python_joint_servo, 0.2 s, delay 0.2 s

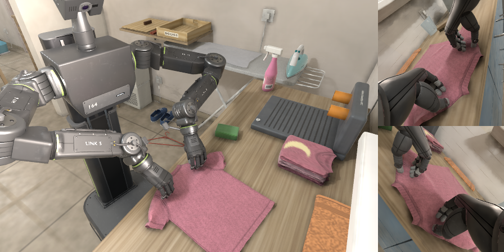R joints 103 31 -123 115 46 -48 82, 497 -44 14, 1 0 -100, 91 42 1, 14, tips 13 26 104, 18 52 105, 4 53 105, -10 53 102, -23 55 92. L joints 78 48 -94 122 43 -62 63, 483 101 14, 0 -1 -100, -93 38 -1, 14, tips 12 -26 104, 18 -53 106, 4 -52 105, -11 -53 102, -23 -55 92. Torso joints 704. Base. Camera 893 -312 647, -56 55 -62, 70 72 0
right.servo_j([1.792, 0.534, -2.145, 2.008, 0.799, -0.837, 1.440])
right.gripper.move(0.014)
right.move_thumb(0.013, 0.026, 0.104)
right.move_index(0.018, 0.052, 0.105)
right.move_middle(0.004, 0.053, 0.105)
right.move_ring(-0.010, 0.053, 0.102)
right.move_little(-0.023, 0.055, 0.092)
left.servo_j([1.353, 0.841, -1.644, 2.121, 0.748, -1.084, 1.093])
left.gripper.move(0.014)
left.move_thumb(0.012, -0.026, 0.104)
left.move_index(0.018, -0.053, 0.106)
left.move_middle(0.004, -0.052, 0.105)
left.move_ring(-0.011, -0.053, 0.102)
left.move_little(-0.023, -0.055, 0.092)
torso.move(0.704)
base.move(0.000, 0.000, 0.000)

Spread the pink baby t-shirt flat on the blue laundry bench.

right.servo_j([1.785, 0.541, -2.141, 2.026, 0.786, -0.851, 1.450])
right.gripper.move(0.015)
right.move_thumb(0.013, 0.025, 0.105)
right.move_index(0.017, 0.052, 0.106)
left.servo_j([1.347, 0.848, -1.646, 2.142, 0.736, -1.093, 1.106])
left.gripper.move(0.015)
left.move_thumb(0.012, -0.025, 0.104)
left.move_middle(0.004, -0.053, 0.106)
torso.move(0.705)
